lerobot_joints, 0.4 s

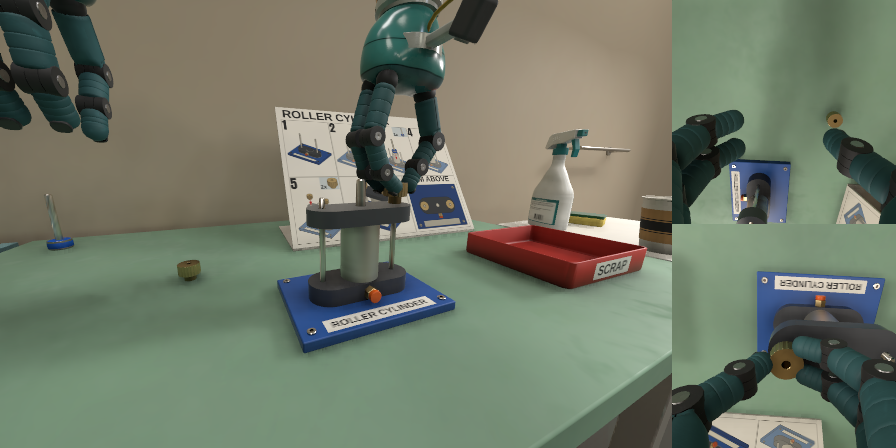R joints 112 49 -63 103 99 -100 -40, 459 -57 130, 0 0 -100, -50 87 0, 14, tips 0 -17 145, 12 14 145, -12 15 146. L joints 136 84 -89 124 -62 89 92, 385 207 181, -1 1 -100, 91 41 0, 57, tips 0 38 145, 12 -37 146, -12 -36 146. Torso joints 410. Base. Head 1 13. Camera 193 2 141, 97 2 -22, 2 -100 0
{"right_j1.pos": 111.6, "right_j2.pos": 49.1, "right_j3.pos": -63.1, "right_j4.pos": 103.4, "right_j5.pos": 98.8, "right_j6.pos": -100.1, "right_j7.pos": -39.7, "right_grip.pos": 11, "right_thumb_x.pos": 0.0, "right_thumb_y.pos": -16.5, "right_thumb_z.pos": 144.6, "right_index_x.pos": 11.5, "right_index_y.pos": 14.1, "right_index_z.pos": 145.3, "right_middle_x.pos": -11.5, "right_middle_y.pos": 15.5, "right_middle_z.pos": 145.6, "left_j1.pos": 136.4, "left_j2.pos": 83.9, "left_j3.pos": -89.1, "left_j4.pos": 124.5, "left_j5.pos": -62.2, "left_j6.pos": 89.2, "left_j7.pos": 92.1, "left_grip.pos": 45, "left_thumb_x.pos": 0.0, "left_thumb_y.pos": 37.6, "left_thumb_z.pos": 145.2, "left_index_x.pos": 11.5, "left_index_y.pos": -36.7, "left_index_z.pos": 146.3, "left_middle_x.pos": -11.5, "left_middle_y.pos": -36.3, "left_middle_z.pos": 146.5, "t1.pos": 410.0, "forward.pos": 0.0, "left.pos": 0.0, "turn_left.pos": 0.0, "pan.pos": 1.4, "tilt.pos": 12.8}

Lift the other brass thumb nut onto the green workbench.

{"right_j1.pos": 110.1, "right_j2.pos": 48.1, "right_j3.pos": -60.4, "right_j4.pos": 102.8, "right_j5.pos": 97.8, "right_j6.pos": -102.2, "right_j7.pos": -93.9, "right_grip.pos": 0, "right_thumb_x.pos": 0.0, "right_thumb_y.pos": 3.0, "right_thumb_z.pos": 135.7, "right_index_x.pos": 11.5, "right_index_y.pos": 3.2, "right_index_z.pos": 140.2, "right_middle_x.pos": -11.5, "right_middle_y.pos": 2.4, "right_middle_z.pos": 140.3, "left_j1.pos": 136.6, "left_j2.pos": 84.0, "left_j3.pos": -89.0, "left_j4.pos": 124.5, "left_j5.pos": -62.1, "left_j6.pos": 89.4, "left_j7.pos": 92.2, "left_grip.pos": 45, "left_thumb_x.pos": 0.0, "left_thumb_y.pos": 37.5, "left_thumb_z.pos": 145.0, "left_index_x.pos": 11.5, "left_index_y.pos": -37.0, "left_index_z.pos": 146.3, "left_middle_x.pos": -11.5, "left_middle_y.pos": -36.2, "left_middle_z.pos": 146.5, "t1.pos": 409.1, "forward.pos": 0.0, "left.pos": 0.0, "turn_left.pos": 0.0, "pan.pos": 1.4, "tilt.pos": 12.8}
